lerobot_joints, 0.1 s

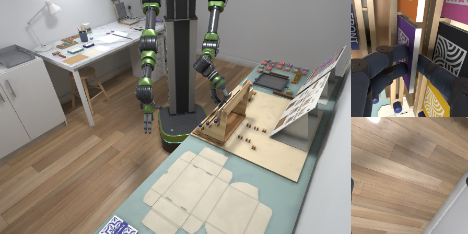R joints 10 53 21 2 -104 3, 692 -327 41, 19 -3 -98, 96 -22 19, 126, tips 0 -75 146, 12 74 147, -12 74 147. L joints -23 36 68 -53 -79 -114, 727 79 169, 23 21 -95, 68 66 31, 3, tips 0 12 146, 12 -8 146, -12 -8 146. Torso joints 603. Base. Camera 1759 -322 914, -78 11 -61, 16 99 -3
{"right_j1.pos": 10.1, "right_j2.pos": 53.5, "right_j3.pos": 21.4, "right_j4.pos": 1.9, "right_j5.pos": -103.7, "right_j6.pos": 2.7, "right_grip.pos": 100, "right_thumb_x.pos": 0.0, "right_thumb_y.pos": -74.9, "right_thumb_z.pos": 145.6, "right_index_x.pos": 11.5, "right_index_y.pos": 73.6, "right_index_z.pos": 146.7, "right_middle_x.pos": -11.5, "right_middle_y.pos": 73.6, "right_middle_z.pos": 146.7, "left_j1.pos": -23.3, "left_j2.pos": 36.0, "left_j3.pos": 68.3, "left_j4.pos": -52.6, "left_j5.pos": -78.8, "left_j6.pos": -114.0, "left_grip.pos": 2, "left_thumb_x.pos": 0.0, "left_thumb_y.pos": 11.9, "left_thumb_z.pos": 146.2, "left_index_x.pos": 11.5, "left_index_y.pos": -8.2, "left_index_z.pos": 146.1, "left_middle_x.pos": -11.5, "left_middle_y.pos": -7.6, "left_middle_z.pos": 146.4, "t1.pos": 602.8, "forward.pos": 0.0, "left.pos": 0.0, "turn_left.pos": 0.0}

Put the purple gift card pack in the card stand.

{"right_j1.pos": 10.1, "right_j2.pos": 53.6, "right_j3.pos": 21.2, "right_j4.pos": 1.9, "right_j5.pos": -103.6, "right_j6.pos": 2.7, "right_grip.pos": 100, "right_thumb_x.pos": 0.0, "right_thumb_y.pos": -74.8, "right_thumb_z.pos": 145.6, "right_index_x.pos": 11.5, "right_index_y.pos": 73.6, "right_index_z.pos": 146.8, "right_middle_x.pos": -11.5, "right_middle_y.pos": 73.6, "right_middle_z.pos": 146.8, "left_j1.pos": -23.3, "left_j2.pos": 36.0, "left_j3.pos": 68.1, "left_j4.pos": -52.7, "left_j5.pos": -78.7, "left_j6.pos": -113.9, "left_grip.pos": 4, "left_thumb_x.pos": 0.0, "left_thumb_y.pos": 13.9, "left_thumb_z.pos": 146.2, "left_index_x.pos": 11.5, "left_index_y.pos": -10.2, "left_index_z.pos": 146.1, "left_middle_x.pos": -11.5, "left_middle_y.pos": -9.6, "left_middle_z.pos": 146.4, "t1.pos": 602.7, "forward.pos": 0.0, "left.pos": 0.0, "turn_left.pos": 0.0}
